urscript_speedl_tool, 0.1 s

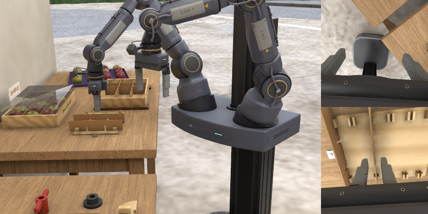R -269 499 1551, 0 100 0, 1 0 100, 23. L -34 345 1246, 0 100 0, -71 0 71, 110. Base. Camera 578, -1 31 95, 100 3 0

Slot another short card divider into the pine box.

speedl(in_tool([0.000, 0.000, 0.080, 0.00, 0.00, 0.00]), a=5) # right
rq_move(201) # right
speedl(in_tool([0.000, 0.000, 0.000, 0.00, 0.00, 0.00]), a=5) # left
rq_move(0) # left
set_base([0.000, 0.000, 0.00])
